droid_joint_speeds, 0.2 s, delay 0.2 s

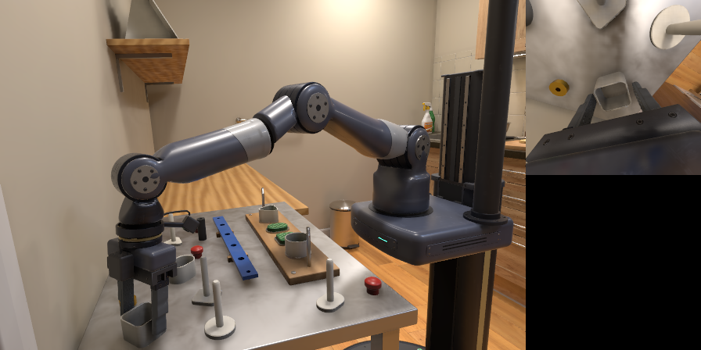R joints -19 76 23 2 74 -23, 721 231 31, 10 7 -99, -66 75 -1, 69. Torso joints 529. Base. Camera 644 725 342, -26 -95 -20, -96 27 -6

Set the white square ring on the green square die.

[0.00, 0.00, -0.01, 0.00, 0.00, 0.00, 0.74, 0.000, 0.000, 0.000, 0.00]
